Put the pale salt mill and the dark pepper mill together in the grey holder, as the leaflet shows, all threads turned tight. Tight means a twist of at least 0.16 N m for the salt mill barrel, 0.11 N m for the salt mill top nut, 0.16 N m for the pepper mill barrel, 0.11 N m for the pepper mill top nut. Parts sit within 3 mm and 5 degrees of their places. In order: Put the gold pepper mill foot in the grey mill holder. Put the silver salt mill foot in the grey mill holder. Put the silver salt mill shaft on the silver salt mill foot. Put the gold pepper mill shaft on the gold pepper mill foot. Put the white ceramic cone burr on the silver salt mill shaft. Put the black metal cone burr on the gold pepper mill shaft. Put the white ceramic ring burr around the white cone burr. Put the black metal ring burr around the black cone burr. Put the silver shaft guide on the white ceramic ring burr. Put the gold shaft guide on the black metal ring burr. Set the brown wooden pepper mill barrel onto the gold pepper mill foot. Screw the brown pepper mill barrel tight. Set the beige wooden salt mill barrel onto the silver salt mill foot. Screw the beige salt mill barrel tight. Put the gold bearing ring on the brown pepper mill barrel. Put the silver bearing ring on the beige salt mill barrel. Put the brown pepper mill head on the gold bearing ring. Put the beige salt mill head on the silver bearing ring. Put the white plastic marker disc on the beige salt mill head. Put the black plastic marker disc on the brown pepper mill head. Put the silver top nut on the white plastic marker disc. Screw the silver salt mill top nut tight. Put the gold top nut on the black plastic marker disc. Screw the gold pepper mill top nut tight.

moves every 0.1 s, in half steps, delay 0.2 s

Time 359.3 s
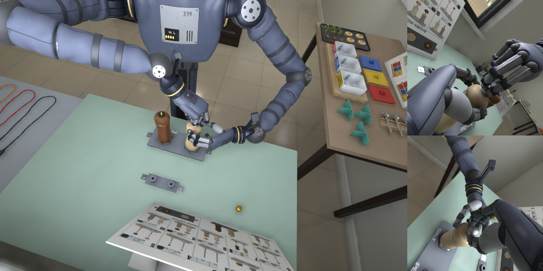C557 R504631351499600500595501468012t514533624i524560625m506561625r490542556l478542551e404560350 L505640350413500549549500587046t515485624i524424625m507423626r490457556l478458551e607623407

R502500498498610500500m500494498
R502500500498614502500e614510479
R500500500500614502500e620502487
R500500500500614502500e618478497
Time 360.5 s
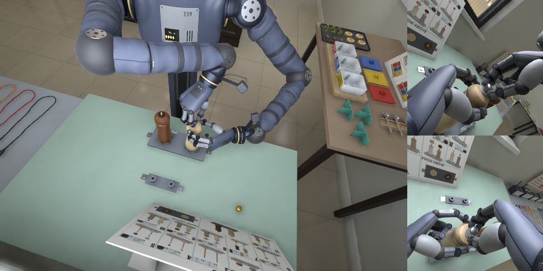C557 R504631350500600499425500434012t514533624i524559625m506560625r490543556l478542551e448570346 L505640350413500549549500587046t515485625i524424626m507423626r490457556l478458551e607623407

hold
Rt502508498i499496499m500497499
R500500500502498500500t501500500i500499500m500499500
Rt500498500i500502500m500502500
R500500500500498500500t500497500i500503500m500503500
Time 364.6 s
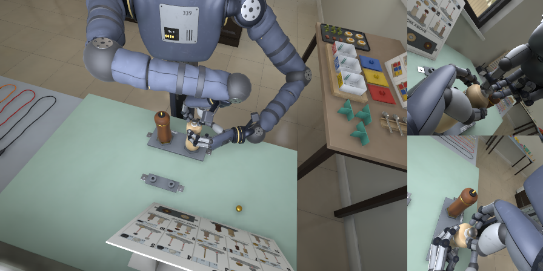C557 R504631351500600501416500554024t515527624i524566625m506567625r490540566l479539559e451575346 L505640350413500549549500587046t516485625i524424625m506423625r490457556l478458551e607623407

R500500500498502500500t500504500i500496500m500496500
Rm500496500
R500500498500502500500t500503500i500496500m500496500 Lt501468491i499515497
R500500500500504500500t500498500i500496500m500496500
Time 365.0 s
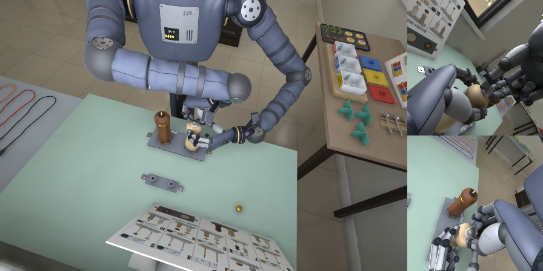C557 R504631350500600500416500554021t515529624i524564625m506564625r490540566l479539559e451574346 L505640350413500549549500587046t516485625i524424625m506423625r490457556l478458551e607623407

R500500500500510500500i500496500m500496500
R500500500500548500500t501506499i499499499m500498499r500500499e480506494
R500500500500588500500t501513497i499497499m500496498r500500497l500500498
R498500498500608498500t501514496i499497498m500496497l501500497e438516487
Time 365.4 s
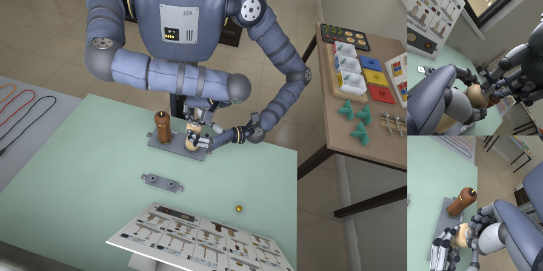C557 R504631350500600500418500557017t515529624i524559625m506561625r490540566l479539559e451575346 L505640350413500549549500587046t515485624i525424625m506423625r490457556l478458551e607623407

R498500498500612498500t501513496i499494498m500494497r500500497
R498500500500614500500t502514496i499493498m500493497r500500497l501501497e408508495
R498500502502614498500i499492498m500492497
R498500502502612498500t503515495m499491496r500500497l500500498e396498505
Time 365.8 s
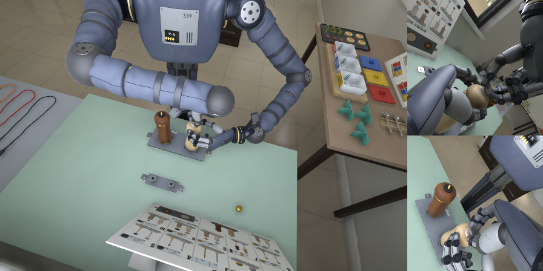C557 R504631350500600499466501594013t515533623i523560625m506561625r491540563l479539557e439578344 L505640350413500549549500587046t515485624i525424625m506423625r490457556l478458551e608624407

R498500500500612498500i498492497r500500497l500500498
R500500498500614498500e402478515
R500500500500612498500m500492497r499501497l500501498
R500498500500596498500e440440519
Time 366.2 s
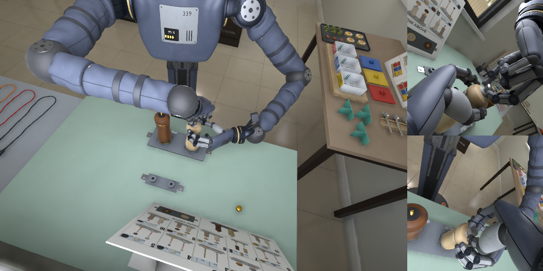C557 R504631350499600500555501583012t515533623i524559625m506560624r491540560l479539554e418577345 L505640350413500549549500587046t515485624i525424625m506423625r490457556l478458551e607623407

R500498500500582498500
R500500500498574500500t501512497i499493498m500494498r500501499l500501499e484418516 Lt503468492i497515497
R500500500498568500500t501509497i499494498m500495498
R500500500500562500500t501511497i499493498m500494498r500501499l500501499e504454508
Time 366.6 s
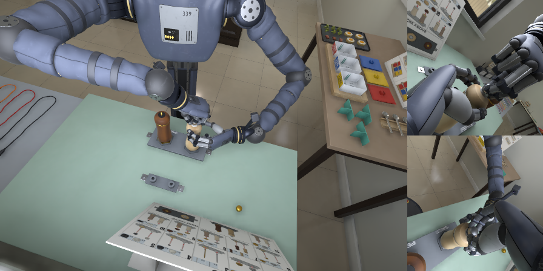C557 R504631350500600500597500526012t515533623i523559625m506560625r490541557l479541552e405566349 L505640350413500549549500587046t515485624i525424625m506423625r490457556l478458551e607623407

R500500502502560498500t501510497i499494498m500495498r500501499e496508500
R498502500500566500500r500502499e492552492
R498502500500580500500e504582486
R500500498500594500500t501512496i498493497m500493497
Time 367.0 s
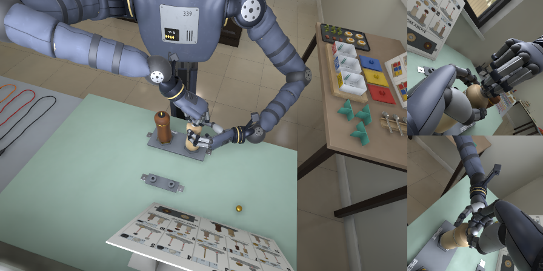C557 R504631351500600500598500480012t515533624i524559625m506560625r490542556l478542551e404557350 L505640350413500549549500587046t515485624i524424625m506423625r490457556l478458551e607623407

R502500498500604500500t502514496i498492497
R502500498498610500500t502515495m500492497
R502500500498614500500e610512479
R500500500500614502500m500493497e618502487
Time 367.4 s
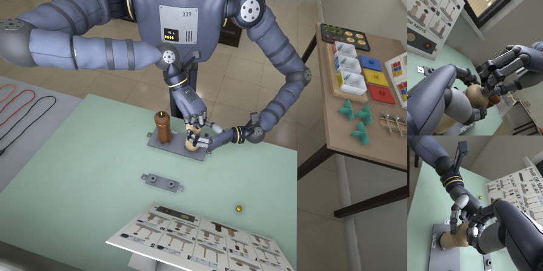C557 R504631350500600501565500424012t515533624i524559625m506560625r490543556l478542551e410570347 L505640350413500549549500587046t515485624i524424625m506423625r490457556l478458551e607623407

R500500500500614502500e618480497
R500500498500614502500e608490505
R500500498500612502500e586516507
R500500500502608502500e568504509
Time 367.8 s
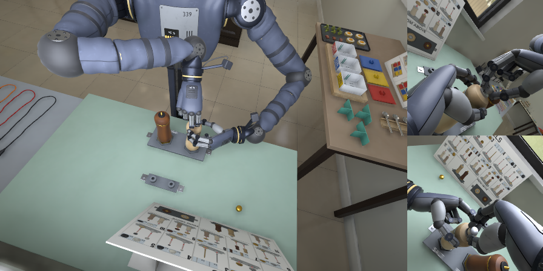C557 R504631350501600500488500401012t515533624i524559625m506560625r490543556l478542551e433570344 L505640350413500549549500587046t515485624i524424625m506423625r490457556l478458551e607623407

R498500500500572502500e544484508
hold
R498498500500504500500
hold
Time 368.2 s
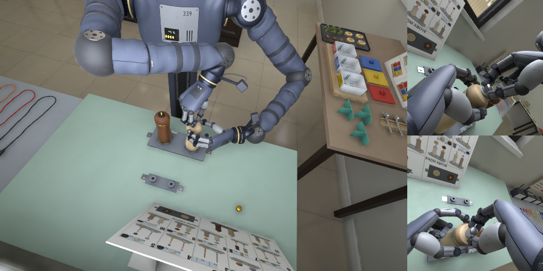C557 R504631350500600500426500433012t515533624i523559625m506559625r490543556l478542551e448570346 L505640350413500549549500587046t515485624i524424625m506423625r490457556l478458551e607623407

hold
R500500500
hold
Rt501508498i499496499m500497499
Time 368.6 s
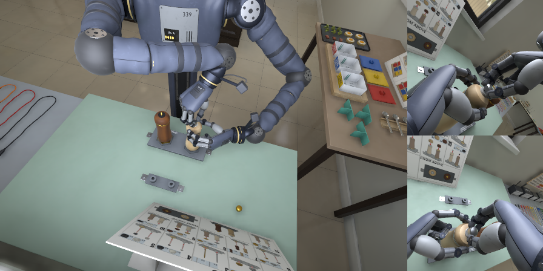C557 R504631350500600500425500434012t515533624i523559625m506559625r490543556l478542551e449569346 L505640350413500549549500587046t515485624i524424625m506423625r490457556l478458551e607624407

Rt500499500i500499500m500499500
R500500500500498500500t500498500i500501500m500502500
R500500500t500498500i500503500m500503500
R500500500500496500500t500498500i500504500m500504500
Rt500498500
R500500500500474500500
